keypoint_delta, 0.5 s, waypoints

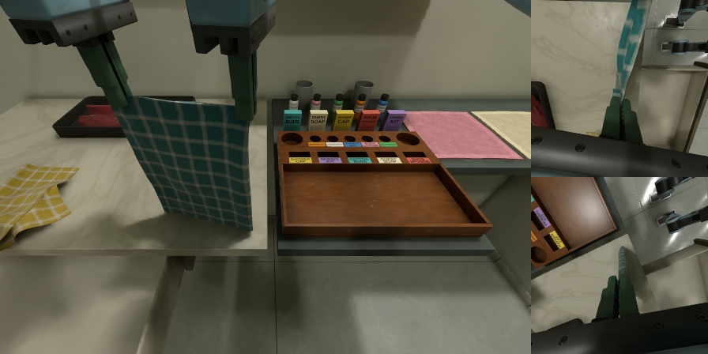R -23 133 253, 0 100 0, -21 0 -98, 4. L -193 136 289, 0 100 0, -21 0 -98, 3. Base. Head 0 45. Camera 1202, 0 71 71, 100 0 0

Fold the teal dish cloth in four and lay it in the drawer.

R504500512496501505506501495 L497500478505500496495500506 B500500500
